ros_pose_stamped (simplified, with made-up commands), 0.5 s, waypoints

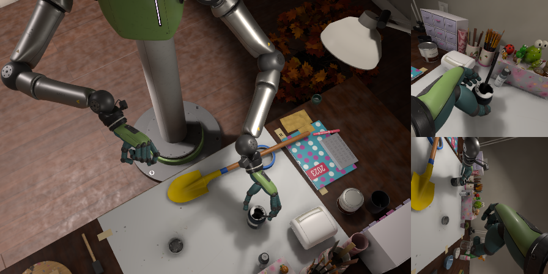R 586 49 263, 73 4 -68, 10 98 16, 29, tips 16 17 107, 16 77 108, 7 44 74, -10 41 66, -22 39 60. L 649 424 91, 72 -23 -66, -31 -95 -1, 69, tips 15 -5 124, 21 -89 126, 4 -89 125, -12 -88 122, -27 -87 110. Camera 1053 317 1387, -46 -6 -89, -8 100 -3
right_pose: {position: {x: 0.5856, y: 0.0489, z: 0.2629}, orientation: {x: 0.077, y: 0.914, z: 0.055, w: 0.394}}
right_gripper: {position: 0.0288}
right_thumb: {thumb_x: 0.0162, thumb_y: 0.0168, thumb_z: 0.1066}
right_index: {index_x: 0.0159, index_y: 0.0772, index_z: 0.1080}
right_middle: {middle_x: 0.0066, middle_y: 0.0440, middle_z: 0.0743}
right_ring: {ring_x: -0.0101, ring_y: 0.0406, ring_z: 0.0663}
right_little: {little_x: -0.0216, little_y: 0.0386, little_z: 0.0598}
left_pose: {position: {x: 0.6491, y: 0.4239, z: 0.0906}, orientation: {x: 0.899, y: -0.142, z: 0.410, w: 0.061}}
left_gripper: {position: 0.0687}
left_thumb: {thumb_x: 0.0151, thumb_y: -0.0050, thumb_z: 0.1244}
left_index: {index_x: 0.0212, index_y: -0.0887, index_z: 0.1257}
left_middle: {middle_x: 0.0038, middle_y: -0.0886, middle_z: 0.1254}
left_ring: {ring_x: -0.0124, ring_y: -0.0883, ring_z: 0.1219}
left_little: {little_x: -0.0268, little_y: -0.0874, little_z: 0.1097}

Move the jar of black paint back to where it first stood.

right_pose: {position: {x: 0.5856, y: 0.0488, z: 0.2629}, orientation: {x: 0.077, y: 0.914, z: 0.055, w: 0.394}}
right_gripper: {position: 0.0280}
right_thumb: {thumb_x: 0.0154, thumb_y: 0.0167, thumb_z: 0.1069}
right_index: {index_x: 0.0157, index_y: 0.0773, index_z: 0.1079}
right_middle: {middle_x: 0.0066, middle_y: 0.0438, middle_z: 0.0738}
right_ring: {ring_x: -0.0102, ring_y: 0.0407, ring_z: 0.0663}
right_little: {little_x: -0.0211, little_y: 0.0391, little_z: 0.0594}
left_pose: {position: {x: 0.5663, y: 0.4313, z: 0.1411}, orientation: {x: 0.898, y: -0.145, z: 0.410, w: 0.061}}
left_gripper: {position: 0.0688}
left_thumb: {thumb_x: 0.0150, thumb_y: -0.0049, thumb_z: 0.1243}
left_index: {index_x: 0.0212, index_y: -0.0883, index_z: 0.1255}
left_middle: {middle_x: 0.0039, middle_y: -0.0886, middle_z: 0.1253}
left_ring: {ring_x: -0.0125, ring_y: -0.0885, ring_z: 0.1219}
left_little: {little_x: -0.0276, little_y: -0.0908, little_z: 0.1083}
